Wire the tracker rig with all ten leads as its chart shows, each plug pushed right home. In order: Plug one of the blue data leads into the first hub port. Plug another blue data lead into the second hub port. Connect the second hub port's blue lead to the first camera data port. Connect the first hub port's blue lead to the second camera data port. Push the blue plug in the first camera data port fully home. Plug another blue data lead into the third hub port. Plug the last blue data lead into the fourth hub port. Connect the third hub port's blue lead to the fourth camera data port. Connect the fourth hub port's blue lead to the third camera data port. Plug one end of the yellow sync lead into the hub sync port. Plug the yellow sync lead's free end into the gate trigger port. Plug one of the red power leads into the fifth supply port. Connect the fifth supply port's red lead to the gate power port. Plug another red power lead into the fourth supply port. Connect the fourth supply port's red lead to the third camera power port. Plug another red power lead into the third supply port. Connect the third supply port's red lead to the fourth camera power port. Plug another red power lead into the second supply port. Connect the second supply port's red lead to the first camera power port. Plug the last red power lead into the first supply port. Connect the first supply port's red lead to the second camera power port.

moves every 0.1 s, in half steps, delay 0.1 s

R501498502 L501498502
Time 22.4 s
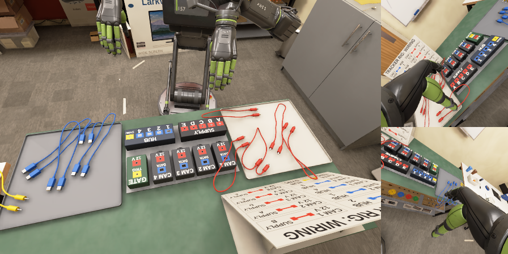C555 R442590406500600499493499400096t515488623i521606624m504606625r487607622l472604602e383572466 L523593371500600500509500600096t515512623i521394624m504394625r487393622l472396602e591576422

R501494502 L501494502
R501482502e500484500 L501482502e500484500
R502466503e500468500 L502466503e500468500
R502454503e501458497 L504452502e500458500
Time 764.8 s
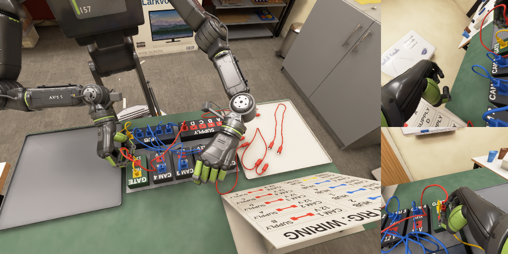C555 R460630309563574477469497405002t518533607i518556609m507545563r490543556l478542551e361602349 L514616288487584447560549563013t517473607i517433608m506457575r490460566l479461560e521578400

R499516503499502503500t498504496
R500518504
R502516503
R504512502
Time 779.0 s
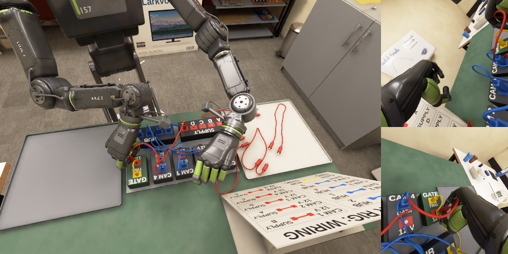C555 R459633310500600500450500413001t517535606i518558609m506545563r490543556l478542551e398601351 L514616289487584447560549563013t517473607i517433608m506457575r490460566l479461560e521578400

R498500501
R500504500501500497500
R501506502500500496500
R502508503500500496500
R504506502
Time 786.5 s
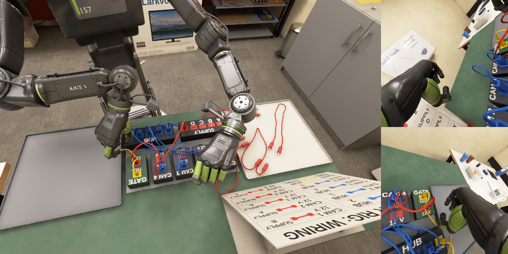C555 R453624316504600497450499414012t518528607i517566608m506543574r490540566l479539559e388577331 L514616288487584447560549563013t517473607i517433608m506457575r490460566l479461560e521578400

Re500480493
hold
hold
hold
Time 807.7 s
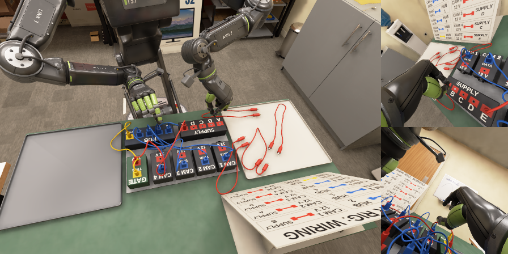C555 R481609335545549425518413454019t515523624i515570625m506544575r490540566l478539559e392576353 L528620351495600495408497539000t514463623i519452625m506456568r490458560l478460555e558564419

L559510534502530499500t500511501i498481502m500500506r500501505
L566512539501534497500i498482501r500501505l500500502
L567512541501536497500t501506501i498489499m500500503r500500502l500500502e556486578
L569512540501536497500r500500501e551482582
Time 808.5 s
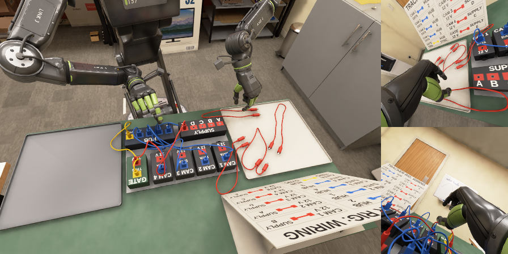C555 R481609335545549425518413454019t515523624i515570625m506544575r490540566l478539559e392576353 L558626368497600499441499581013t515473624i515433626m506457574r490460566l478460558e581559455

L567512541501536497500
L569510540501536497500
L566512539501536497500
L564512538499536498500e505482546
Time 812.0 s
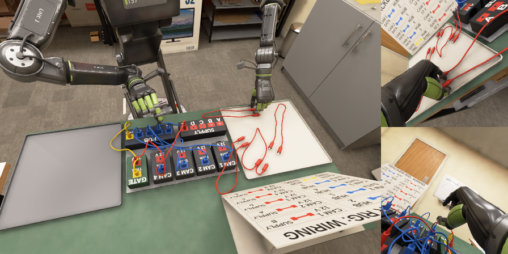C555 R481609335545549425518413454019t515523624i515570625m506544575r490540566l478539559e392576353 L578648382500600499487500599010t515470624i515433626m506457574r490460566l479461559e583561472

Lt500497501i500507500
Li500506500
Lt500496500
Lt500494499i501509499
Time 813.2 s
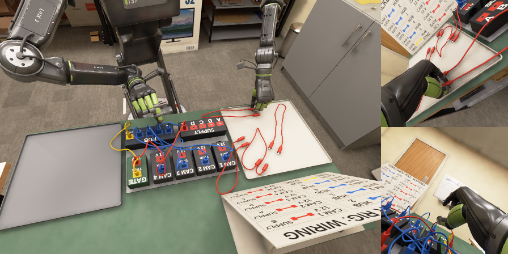C555 R482609335545549425518413454019t515523624i515570625m506544575r490540566l478539559e392576353 L578648383500600500487500599001t515465624i516443626m506456571r490460563l479461556e583560471

L497470499i501509498m500500497r500500497l501499498
L497470499m500500497r500500497l500500498
L497474499t501490497m500500497r500500497l500500498
hold
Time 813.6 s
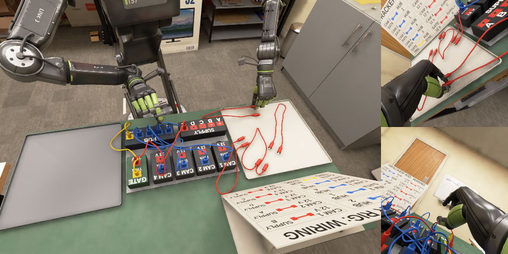C555 R481609335545549425518413454019t515523624i515570625m506544575r490540566l478539559e392576353 L578643382500600500487500599001t515465625i516442626m507456568r491460559l479460554e583557473

L497494499m500500497r500499498l500499498
hold
L498496501
L499496498t501491497m500499498r499499499l500499499
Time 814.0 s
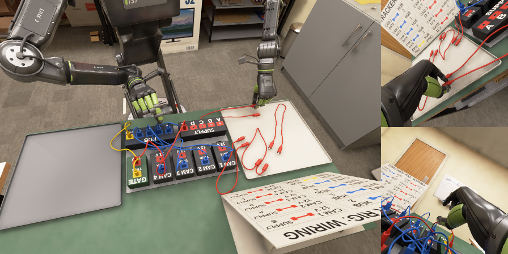C555 R481609335545549425518413454019t515523624i515570625m506544575r490540566l478539559e392576353 L578642382500600500487500599000t515465624i516442626m507456565r491459558l479459552e583557473

L503496486500502500500
L508498471500506500500
L516500450502514499500r500499499
L523500434502520499500
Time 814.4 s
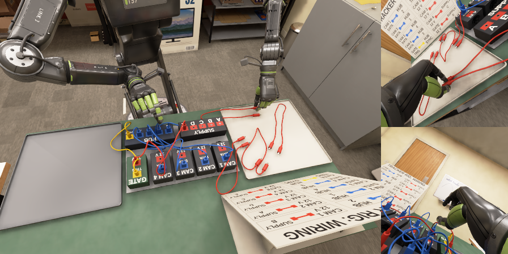C555 R481609335545549425518413454019t515523624i515570625m506544575r490540566l478539559e392576353 L580643378499600500490500600001t515465624i516442626m507455563r490459557l478458551e583557470

L531496429499524498500
L535496438499524498500
L527504460498518501500
L514512482498510501500
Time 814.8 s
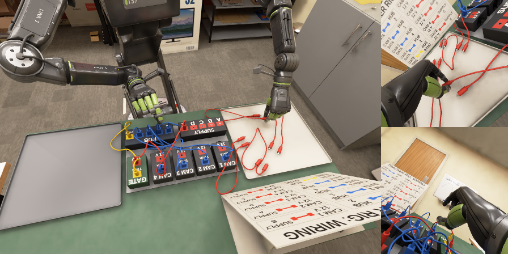C555 R482609335545549425518413454019t515523624i515570625m506544575r490540566l478539559e392576353 L587643363500600500507500600001t515464624i516442626m507455563r490458556l478458551e581560455

L507516493
L503516498499502498500
L500514500
L500510500
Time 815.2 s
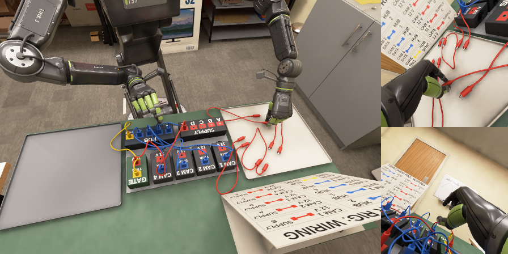C555 R481609335545549425518413454019t515523624i515570625m506544575r490540566l478539559e392576353 L589647362500600500510500599001t515464624i516442626m507455563r490458556l478458551e578566452

hold
hold
hold
hold
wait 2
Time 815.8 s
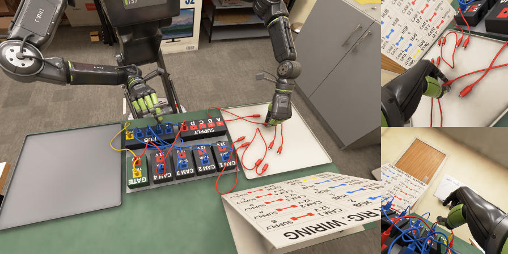C555 R481609335545549425518413454019t515523624i515570625m506544575r490540566l478539559e392576353 L589648361500600500510500599001t515465624i516442626m507455563r490458556l478458551e578567451

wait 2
Lt501495499i501505499
Lt501500500i500501500
Lt500502500i500498500
Lt500504500i500496500
Lt500510500i499489499m500500502r500501502l500501501
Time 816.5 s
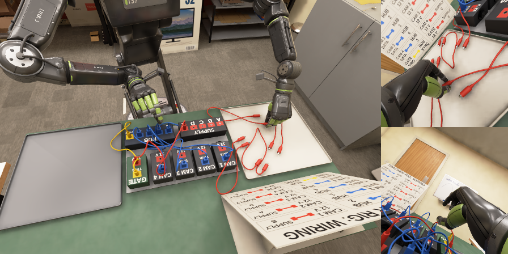C555 R481609335545549425518413454019t515523624i515570625m506544575r490540566l478539559e392576353 L589648361500600500510500599003t515466625i516441627m507455563r490458556l478458551e578567451

Li499491499m500501505r500503503l500501503
Lt500504500i499495499m500501504r500501506l500501503
Lm500501507l501502506
L498494501i500501500r500500503l500500503
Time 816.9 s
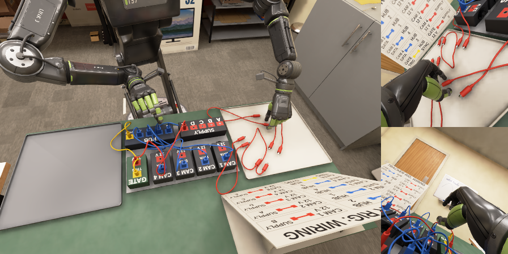C555 R481609335545549425518413454019t515523624i515570625m506544575r490540566l478539559e392576353 L589648361500600500510500599015t515474625i515432626m507456568r490460561l478460554e578567451

L498492501m500500505r500500502l500500503
L498484501r500500502l500500502
L498472501m499500502r500500502l501501503e506480501
L498460501r500500502
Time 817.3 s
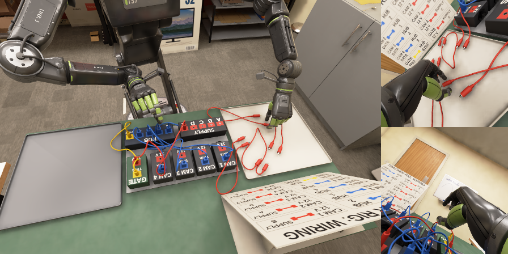C555 R481609335545549425518413454019t515523624i515570625m506544575r490540566l478539559e392576353 L589646361500600500510500599014t515473624i515433626m507457573r490460564l478460558e579564452

L498452501r500500502
L497456502
L498466501
L498478501
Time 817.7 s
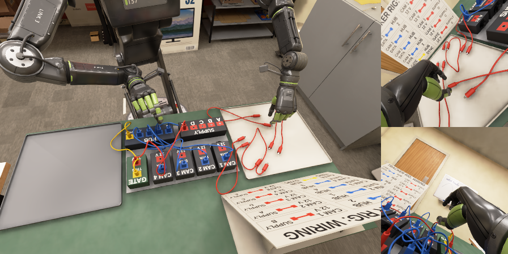C555 R481609335545549425518413454019t515523624i515570625m506544575r490540566l478539559e392576353 L589638361500600500510500599014t515473624i515433626m506457574r490460566l479461560e580560454

hold
hold
hold
B498502495
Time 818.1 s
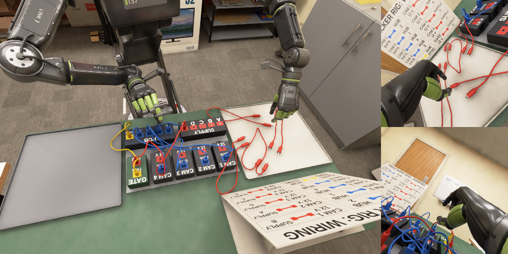C555 R481609335545549425518413454019t515523624i515570625m506544575r490540566l478539559e392576353 L589635361500600500510500599014t515473624i515433626m506457574r490460566l479461560e580559454

B493507482
B487513464
B481519449
B478523442
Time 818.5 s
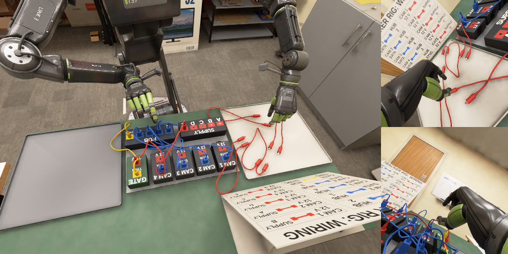C555 R476609337541549423516413453019t515523624i515570625m506544575r490540566l478539559e387576360 L585636357500600500516500599014t515473624i515433626m506457574r490460566l479461560e581559451

B478523442
B481519449
B487514462
B494507481
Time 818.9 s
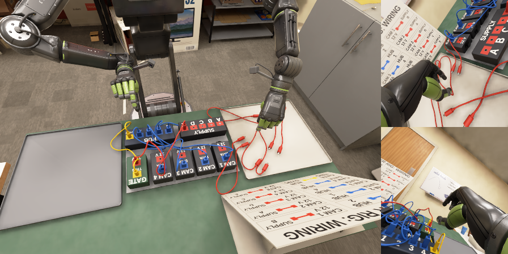C555 R459609349526548416507413452019t515523624i515570625m506544575r490540566l478539559e375576389 L570635349500600500534500594014t515473624i515433626m506457574r490460566l479461560e583559439

hold
hold
L497496502
hold
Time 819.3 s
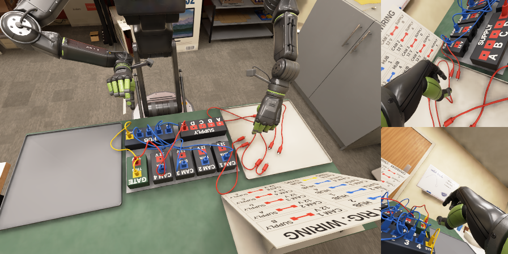C555 R457609349524549416506413451019t515523624i515570625m506544575r490540566l478539559e374576390 L568636347500600500536500593014t515473624i515433626m506457574r490460566l479461560e583559439

hold
hold
hold
hold
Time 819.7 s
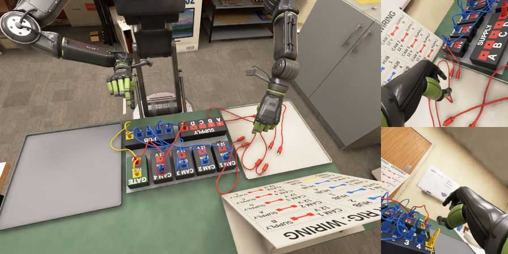C555 R457609349524549416506413451019t515523624i515570625m506544575r490540566l478539559e375576390 L568635347500600500535500593014t515473624i515433626m506457574r490460566l479461560e583559439

hold
hold
Lt500502500i500497500
Lt499511502i499487502
Lt499525502i499473501
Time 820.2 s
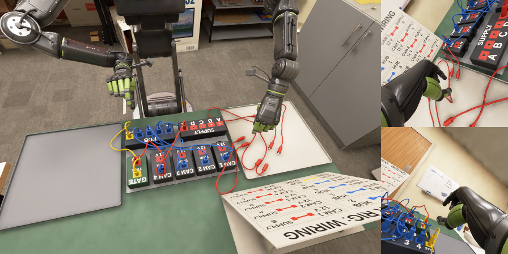C555 R457609349524549416506413451019t515523624i515570625m506544575r490540566l478539559e375576390 L568636347500600500536500593014t515474624i515432626m506457574r490460566l479461560e583559439

Lt500533499i500468498
Lt501528496i501476496
hold
Lt500507498
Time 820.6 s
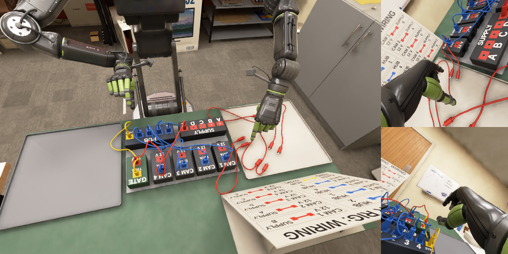C555 R457609349524549416506413451019t515523624i515570625m506544575r490540566l478539559e375576390 L568636347500600500536500593062t515505625i515399625m506457574r490460566l479461560e583559439

hold
Li500499500
hold
L502496503499500498500t500492502i500511502
L510496508499498494500t500488502i500512502
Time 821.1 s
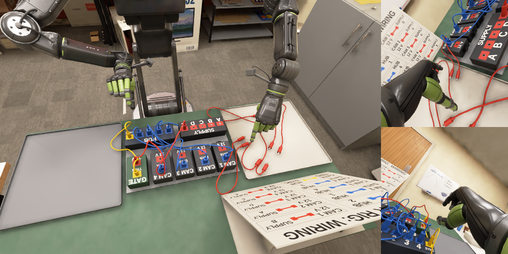C555 R457609349524549416506413451019t515523624i515570625m506544575r490540566l478539559e375576390 L568636347500600500536500593072t515512623i515394624m506457574r490460566l479461560e583559439

L521496515495496489500t500487501i500512501
L534494524493492481500t500490498
L546494533490490473500t500491493
L553494536491490470500t500489486i500505490
